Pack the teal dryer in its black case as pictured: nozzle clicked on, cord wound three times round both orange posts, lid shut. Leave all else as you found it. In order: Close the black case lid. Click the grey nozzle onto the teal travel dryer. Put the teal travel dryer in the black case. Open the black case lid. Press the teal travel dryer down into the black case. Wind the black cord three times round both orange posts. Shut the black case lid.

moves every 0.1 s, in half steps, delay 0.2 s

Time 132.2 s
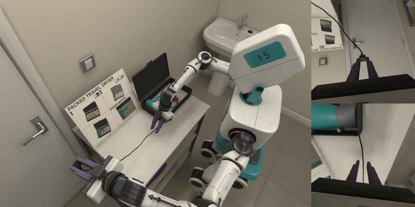C552 R501763406472593475568501427030e570686477 L431671317419538545451500413023e543694282

hold
hold
hold
hold
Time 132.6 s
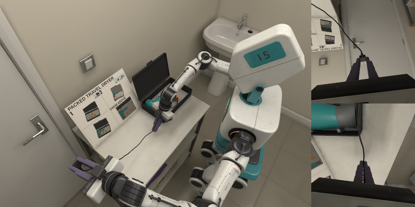C552 R501763406472593475568501427003e570686477 L431671316419538545451500413023e543694282

hold
hold
hold
hold
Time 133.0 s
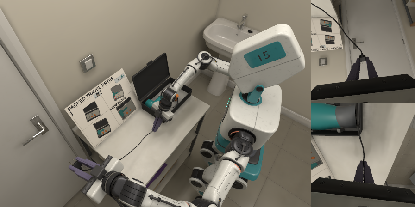C552 R501763406472593475568501427003e570686477 L431671316419538545451500413023e543694282

R490496510499506501500 L504498504
R479492522499512501500 L509498511499502499500
R466486536497518503500e504490507 L510498515
R456482547497524503500e506488508 L510498518500502500500e507496496
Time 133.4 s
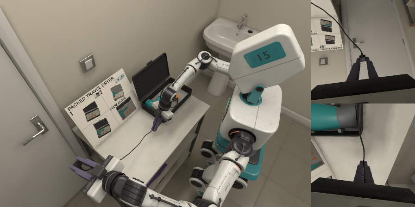C552 R499762408470592476565501424003e570686478 L432671317420538546451500413023e543694282

R456480552496530504500e506488511 L513498518500502500500
R464482554496534504500 L518496522500504500500
R472486553499536504500 L519498526499504499500
R479486552499536504500 L522496529500504497500
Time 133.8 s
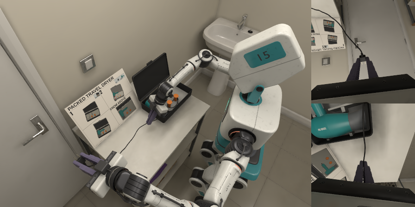C552 R490758419463591480547500412003e572683480 L435671322420538547449500414023e545693280

R482488552499536504500 L528496534500506497500
R485488551499536504500 L531494540499506499500
R493490548500538503500e509476503 L533494547499506499500
R504494548500538500500e509474503 L536494550499506499500
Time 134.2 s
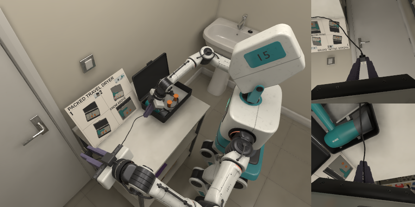C552 R486755431456589490521500402003e574680483 L440670329423540549446500416023e546693280

R517498546500536497500e510476507 L540492554499508499500
R526500546500536497500 L543492557500508497500
R531502546500538497500 L544492561498508496500
R533502544500538494500 L547492564497508497500
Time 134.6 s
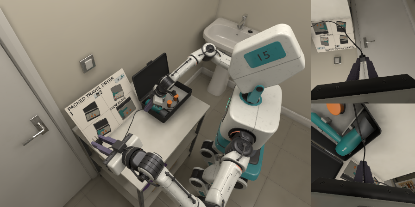C552 R489754441456590503493499400003e576675484 L449668341426541552442500418023e546693280

R534502546500538494500 L549492568497508497500
R537504545500538494500e512482508 L549492568498510496500
R541506544498536496500e515480511 L549490568500510497500
R548510545498536496500 L547490564499508499500
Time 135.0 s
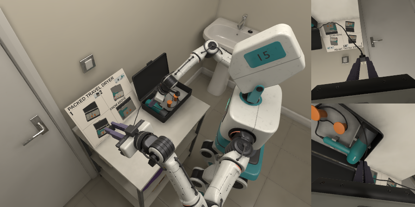C552 R497755451461591514465500407003e578671486 L459666355430544556438500422023e543692282

R554512545498536496500 L544492558497508497500e482490516
R554512542498536496500 L538494553e488484513
R542510531498528496500 L533496544499506499500e488486513
R528506523498518496500 L525496535499506499500e485496513
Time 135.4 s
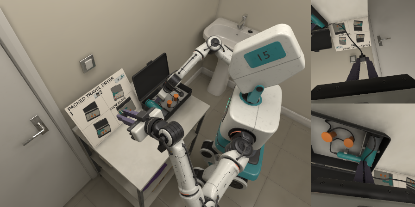C552 R508757460468592522441499420003e582668491 L469665368433546559434500425023e539690285

R515504511500510497500 L513498521e490496510
hold
hold
hold
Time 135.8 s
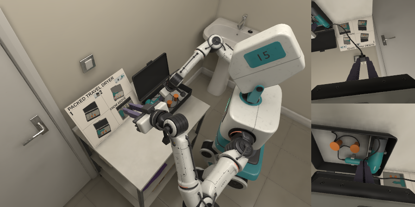C552 R512758463472593525433500425003e584668492 L472664373435547560432500427023e537689287

R500500500
hold
hold
R501510501500498500500 L503500503
R503522503499496499500 L506498508
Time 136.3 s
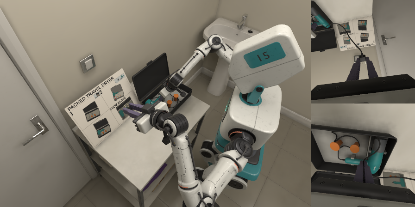C552 R511758463472593525434500425003e584668492 L472664373435547560432500427023e537689287

R506538505499492499500 L509498514500502500500
R509548508497490497500e500516514 L512498517
R510548504493492493500 L516496521500502500500
R510540501488494486500 L521496525499504499500
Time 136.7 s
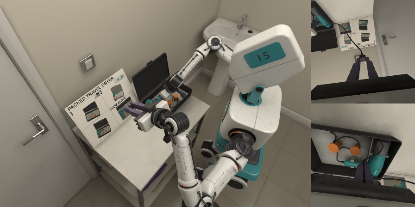C552 R513766464472593522438500422003e583671494 L474664375436547561431500427023e537688288

R513530501482498478500 L522496529
R513518504478500474500 L524496533499504499500
R520510513481502477500 L527496536499504499500
R526504525487502482500 L525494537499506499500
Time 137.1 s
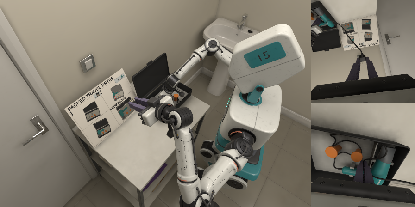C552 R516773465488599508439499421003e583678497 L480663383438548562429500429023e534686291

R532500536494502489500 L525494535
R535498541497500494500 L525496535500504497500
R535494544500498500500e536486534 L524496530500504500500
R534486551504498504500 L521496528500504500500
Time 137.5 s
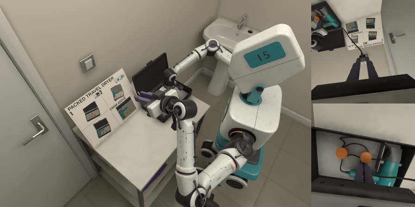C552 R523773472495600502439499421004e587681504 L485662390440549564427500431023e531684295

R530478547509492508500 L518496525499504499500
R527476544510488512500 L516498524
R525478540512482517500 L515498519500502500500
R524484536513478521500 L513496518500502500500
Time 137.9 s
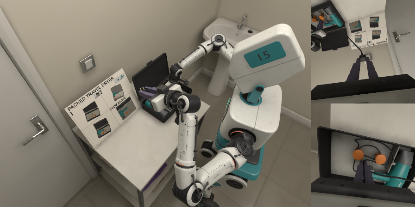C552 R529769481489599507443499418003e598676511 L489661395442550564426500433023e528682299

R522488532512474522500 L512496517
R519490526511472521500e562496531 L510498515499502499500
R516492521508470518500e562506531 L509498511
R512494514505468518500e566528535 L507500510500502500500
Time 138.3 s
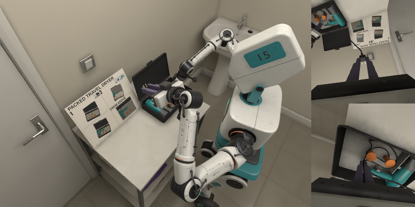C552 R534765489469594512463499407003e612674519 L492661399443550565425500434023e527680302

R512496514503468517500 L506500508
R512494514503468517500 L504500507
R509492511502468518500 L503498503
R509494511502466518500e576540522
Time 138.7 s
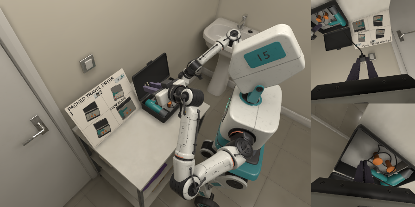C552 R536764491456590506484498401003e626679525 L493661401443550566424500435023e526680303

R510492510501466517500e573542516 L501500501
R507490507499466516500e561526508
R506490503498466514500 L501502499
R504492504496466513500 L504502496
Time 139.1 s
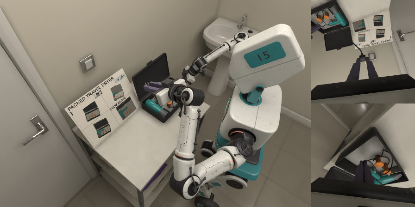C552 R538762493445583493510498401003e641687529 L493660401443550566424500435023e526680303

R504490504496464513500 L510502493
R504488501495464514500 L514504488
R504490501495464514500 L515508484
R506490503496464513500 L519510482
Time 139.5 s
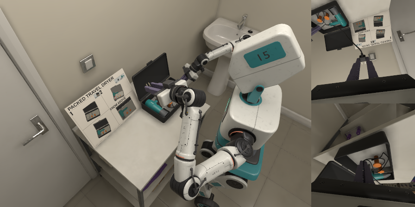C552 R539760494441576473539497408003e650691529 L495661399443550566424500435023e527680301

R506490503496464513500 L521510481
R506488500496464513500 L525508482
R506488500495462509500 L526508484499502499500
R503490500495462506500 L529510486
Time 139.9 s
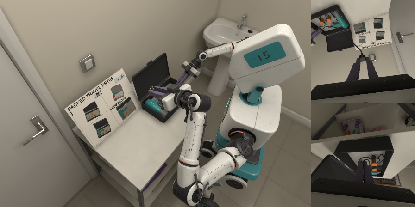C552 R540758494443570457559499420003e652694529 L499663395443550566424500435023e530682297

R501490499495462506500 L531510491
R503490500495462506500 L534508493499502499500
R503490500495462506500 L535506497
R503490500496462504500e443500499 L534506502499502499500
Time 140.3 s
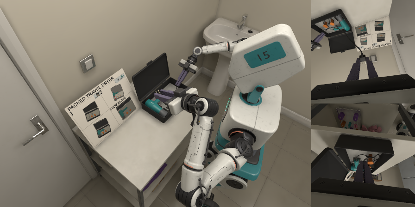C552 R541756495455565439580499440003e645696529 L506665393444551566424500435023e532682295

R503490503494464503500e439500498 L531504505500504500500
R503490503494466503500e440510496 L526504505
R504494501497472503500 L520502505
R503496500497482503500 L516502507499502499500
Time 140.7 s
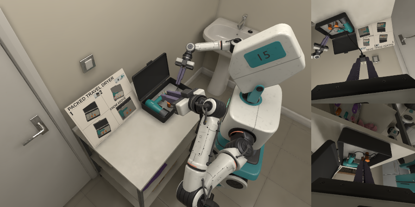C552 R542753495474561425594499467003e633697529 L513666394446551567422500437023e532681294

R501498501499492501500 L510500504
hold
R500500500
hold
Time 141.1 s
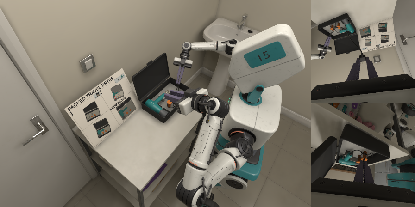C552 R542753495478560423596500472003e629698528 L515666394446551567422500437023e532680295

hold
hold
R493498493504504498500 L491500495
R485494483508510497500 L484500488501498501500
R478490471514518494500 L472500477501496501500
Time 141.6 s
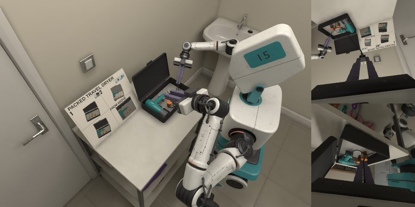C552 R542753495477561424596500471003e629698528 L514666394446551567422500437023e532681295

R473488464520524491500 L464502469501494501500
R472484457521526492500 L456502465501494501500
R474484448521524492500 L453502462501494501500
R484486438517522491500 L452500461503494503500
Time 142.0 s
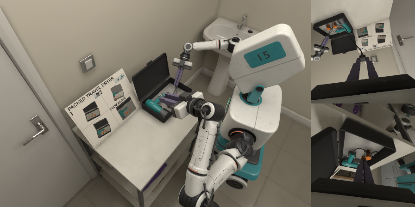C552 R535750486468573439589500454003e631692528 L506667387443550565425500434023e535685290

R492490430514518491500 L452500461503494503500
R495492424514516491500e473458488 L452502461501494501500
R492494424512516490500e458450483 L453502462501494501500e526512478
R485500423511514491500e445454476 L453502462501494501500
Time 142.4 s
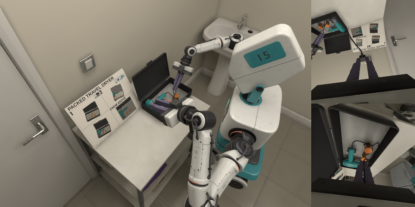C552 R533748470466582453582500442003e628684527 L495667378440548564427500431023e540689285

R478506421510512493500e433462470 L453500462502494504500
R472510422507512493500e427462461 L452502463502494504500
R471512423507512493500e425462454 L453502462501494501500
R466514425507510496500e423468447 L453502462501494501500
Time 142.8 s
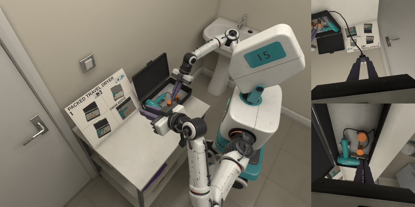C552 R529749455467586461576500435003e613675520 L486667371437546562430499429023e545691281

R462516426506508497500e423476442 L453502462501492501500
R457516429504508496500e426484439 L453502462503492503500
R451516432503508497500e429494436 L453502462503494503500
R451518432503506497500e433500434 L452502461501494501500
